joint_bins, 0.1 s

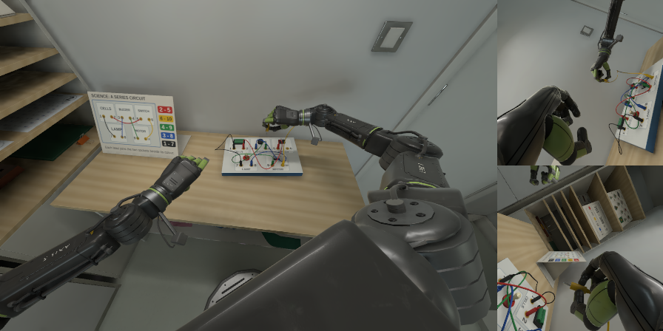R joints 43 68 -51 69 -18 54 60, 554 -379 207, 61 40 -69, 19 77 61, 1, tips 18 35 106, 19 56 108, 7 45 63, -10 43 56, -22 42 51. L joints 57 39 -81 124 -6 -28 41, 441 -61 240, 64 -45 -62, -7 77 -63, 9, tips 18 -30 106, 18 -64 108, 6 -43 74, -10 -40 66, -22 -39 60. Torso joints 436. Base. Head -29 50. Camera 90 -39 641, 56 -31 -77, -48 -88 0

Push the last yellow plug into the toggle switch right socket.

119 131 133 127 129 122 104 1 128 128 128 128 128 128 128 128 128 128 128 129 128 127 128 128 128 128 128 128 128 128 24 128 128 128 128 128 128 128 128 128 128 128 128 128 128 128 128 128 128 128 128 128
